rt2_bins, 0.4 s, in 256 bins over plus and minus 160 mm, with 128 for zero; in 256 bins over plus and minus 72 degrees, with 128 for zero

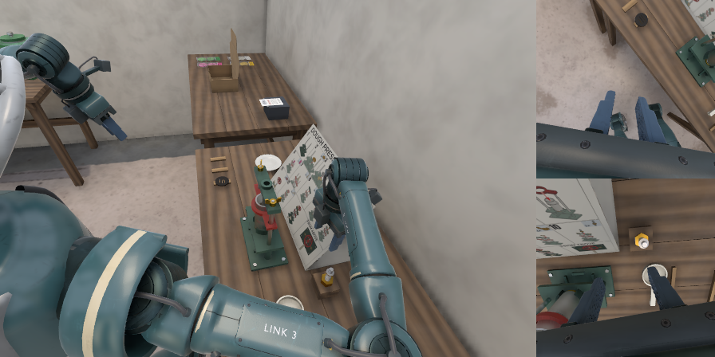R 333 -499 217, 2 0 -100, -83 -55 -1, 60. L 404 63 377, 31 -15 -94, -44 -90 0, 30. Base. Camera -79 -402 749, 74 11 -67, 19 -98 5

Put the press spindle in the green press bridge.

0 108 102 84 128 128 115 117 128 128 128 128 128 128 186 128 128 128
